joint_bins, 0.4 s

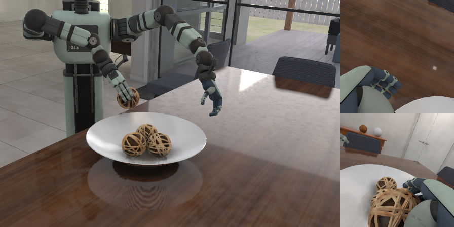R joints 108 -3 69 91 42 33 8, 531 177 171, 15 53 -83, 98 0 18, 81, tips -4 -7 101, 18 104 95, 3 94 101, -13 91 99. L joints 120 25 -16 59 -16 -24 97, 686 453 171, 68 -50 -54, -5 -76 64, 51, tips 12 -6 104, 17 -70 105, 4 -69 105, -11 -70 102. Torso joints 676. Camera 1929 -2 669, -90 22 -37, 22 97 5

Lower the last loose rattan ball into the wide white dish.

109 123 109 77 108 124 118 245 128 128 128 128 128 128 128 128 128 128 128 128 128 128 128 128 128 128 128 138 128 126 128 128 129 128 127 128 128 128 128 128 128
